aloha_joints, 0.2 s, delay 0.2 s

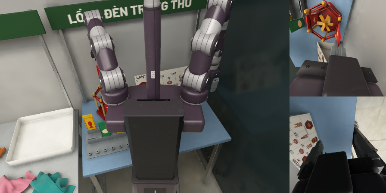R joints 32 13 17 139 1 12 35, 260 -310 379, 0 0 -100, -93 -38 0, 94. L joints 23 44 13 80 0 43 82, 496 373 356, 0 0 -100, 97 26 0, 3. Torso joints 961. Base. Camera -637 -10 1140, 72 6 -69, 4 -100 -5
[0.401, 0.766, 0.235, 1.392, 0.000, 0.750, 1.430, 0.03, 0.552, 0.224, 0.289, 2.423, 0.011, 0.205, 0.618, 1.00, 0.961, 0.000, 0.000, 0.000]

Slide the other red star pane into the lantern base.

[0.401, 0.782, 0.241, 1.385, 0.000, 0.735, 1.430, 0.00, 0.553, 0.224, 0.289, 2.423, 0.011, 0.205, 0.618, 1.00, 0.961, 0.000, 0.000, 0.000]
